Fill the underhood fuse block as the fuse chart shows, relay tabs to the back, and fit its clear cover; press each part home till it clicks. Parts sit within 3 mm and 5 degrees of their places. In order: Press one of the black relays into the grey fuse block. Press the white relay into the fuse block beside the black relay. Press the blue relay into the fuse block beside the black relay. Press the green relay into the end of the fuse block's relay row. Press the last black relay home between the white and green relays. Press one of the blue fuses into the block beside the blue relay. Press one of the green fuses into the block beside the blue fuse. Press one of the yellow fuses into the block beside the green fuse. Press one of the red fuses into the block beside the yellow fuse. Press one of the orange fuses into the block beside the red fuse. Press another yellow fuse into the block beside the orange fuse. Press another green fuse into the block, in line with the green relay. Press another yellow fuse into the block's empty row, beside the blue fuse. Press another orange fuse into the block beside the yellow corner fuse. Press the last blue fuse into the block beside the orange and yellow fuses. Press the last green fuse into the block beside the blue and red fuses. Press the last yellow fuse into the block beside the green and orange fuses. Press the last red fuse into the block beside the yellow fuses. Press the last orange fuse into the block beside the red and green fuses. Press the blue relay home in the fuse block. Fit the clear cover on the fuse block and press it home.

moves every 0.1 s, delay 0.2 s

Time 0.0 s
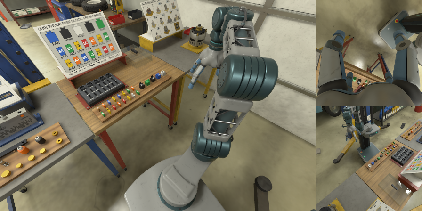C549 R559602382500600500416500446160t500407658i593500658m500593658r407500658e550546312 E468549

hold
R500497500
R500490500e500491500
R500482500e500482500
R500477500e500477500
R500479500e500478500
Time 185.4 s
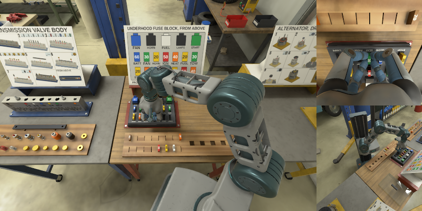C555 R493650341499600501428499570012t500484655i515500656m500515656r484500656e545559297 E529554

hold
R501506499t500506497i491500495m500490495r510500495
R501502499t500499500i500500499m500500501r500500501
R501500499t500498500i502500500m500502500r498500500
R501498499t500496500i504500500m500504500r496500500
R500492499t500493501i508500501m500508500r492500500
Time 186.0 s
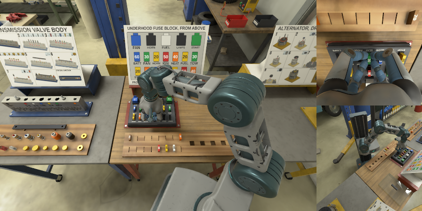C555 R493649341499600501428499570014t500483655i516500656m500516656r483500656e546559297 E529554

R501486499t500491501i510500501m500510500r491500500
R502481495t500494501i507500501m500508501r493500501
R505480489t500498501i501500501m500502501r499500501
R511486475t500504499i492500498m500493498r507500498
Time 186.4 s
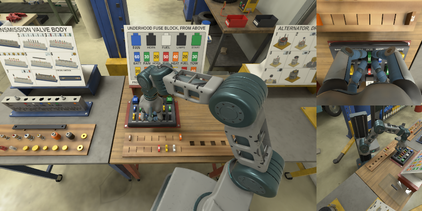C555 R493646340500600501428499570029t500476656i524500657m500524656r476500656e546558296 E529554

R517494463t500503500i497500500m500497500r503500500
R521499454499499499500t500504499i494500498m500494498r506500498
R523500452t500500501i502500501m500501501r498500501
R522503452t500503499i494500498m500495498r505500498
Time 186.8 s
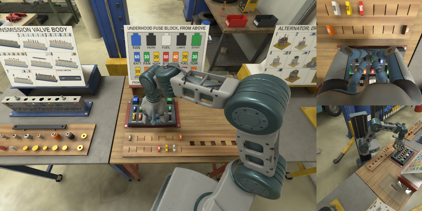C555 R498641331499600501428499570028t500476656i522500656m500523656r478500656e553553289 E529554

R521506453t500498501i502500501m500503501r497500501
R519511460t500499501i503500502m500502502r497500502
R515515469t500498501i504500502m500503502
R509517481
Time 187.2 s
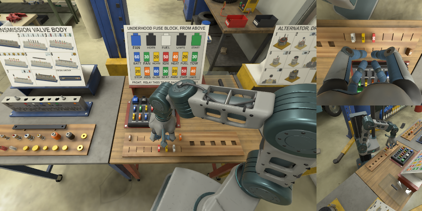C555 R507642311500600501428499569024t500478656i520500656m500521656r480500656e564548277 E529554

R504515490i501500500
R501510496
hold
R500501500
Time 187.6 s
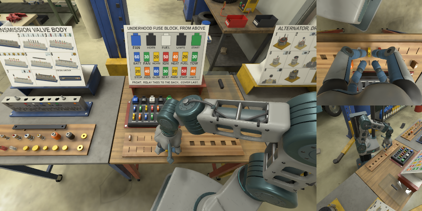C555 R511648302500600500428500569029t500476657i523500658m500524657r476500658e567547273 E529554

hold
hold
hold
R500506501
R499513501
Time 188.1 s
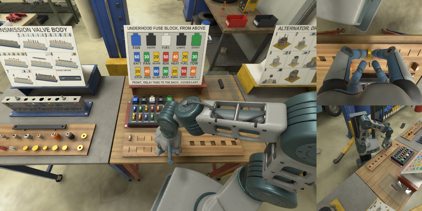C555 R511649301500600500428500569029t500476657i524500658m500524657r476500658e566547273 E529554

R499515501e493505501
R500513500
R501507500
hold
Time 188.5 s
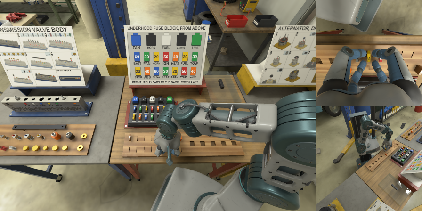C555 R511654301501600500428500569029t500476657i524500658m500524657r476500658e564548274 E529554

hold
Rt500505500i495500500m500495500r506500500
hold
Rt500505500i495500500m500495500r506500500
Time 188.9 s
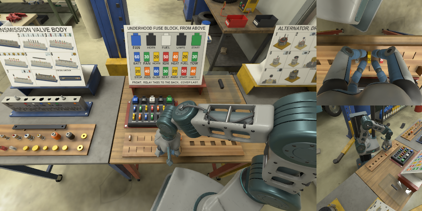C555 R511655302500600500428500569029t500476657i524500658m500524657r476500658e563549274 E529554

Rr503500499
Rt500504498i493500497m500493497r508500496
Rt500509495i485500492m500485492r516500492
Rt500514492i478500487m500478487r522500487
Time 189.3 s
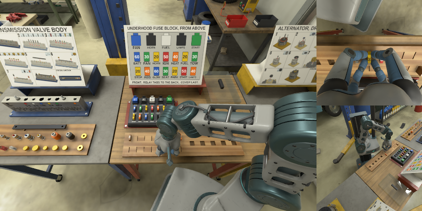C555 R511655302500600500428500569018t500481658i519500658m500519658r482500658e563549274 E529554

Ri481500489r520500489
R500499500t500511494m500481489
R500493500
R500484500
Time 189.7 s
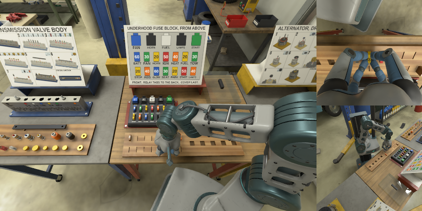C555 R511655302500600500428500569013t500484655i515500656m500516656r485500656e563549274 E529554

R499474503
R498469507
R495471518
R493478529
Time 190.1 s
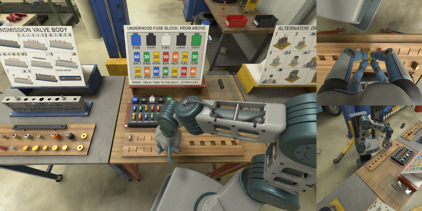C555 R511647302500600500428500569013t500484655i515500656m500516656r485500656e566548273 E529554

R490487541
R488494550
R487499554
R487501553
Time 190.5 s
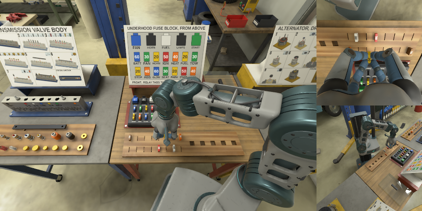C555 R507639316500600500428500569013t500484655i515500656m500516656r485500656e565548277 E529554

R488503546
R490505538
R494506523
R497506510
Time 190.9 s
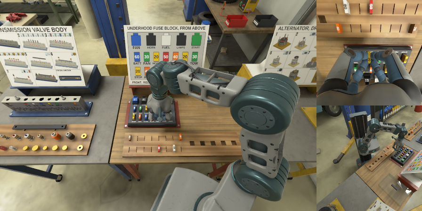C555 R502640336501600499428501569013t500484655i515500656m500516656r485500656e555553290 E529554

hold
hold
hold
R501506500501501500500
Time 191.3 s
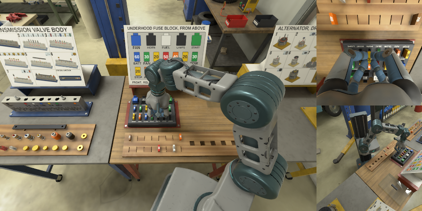C555 R501642341500600500428500569013t500484655i515500656m500516656r485500656e552555295 E529554

R501512501502502500500
R501514501
R500512500
R500512499
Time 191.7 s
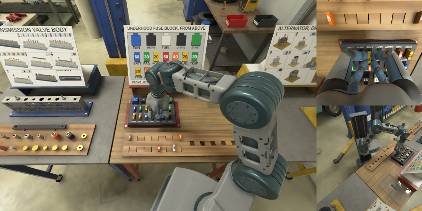C555 R501645341500600501429499570013t500484655i515500656m500516656r485500656e551555294 E529554

R501513499
R501513500
R501514500
R501512500
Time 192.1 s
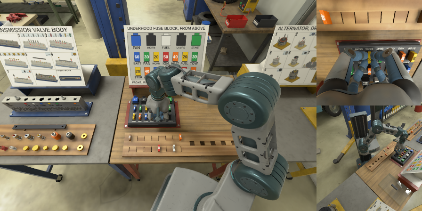C555 R501648342500600502429498571012t500484655i515500656m500516656r485500656e550556295 E529554

R501511500
R501511500499500500500
hold
hold
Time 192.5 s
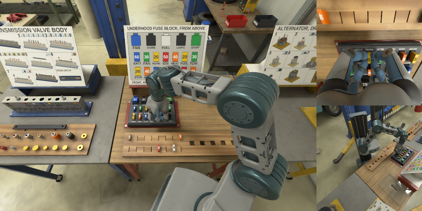C555 R501649342500600502429498571012t500484655i515500655m500516656r485500656e550557296 E529554

R501506500t500508496i486500493m500486492r515500492
R501502499t500503499i495500498m500495498r505500498
R501500499t500499500i501500500m500501500r499500500
R501498500t500497500i503500500m500503500r497500500
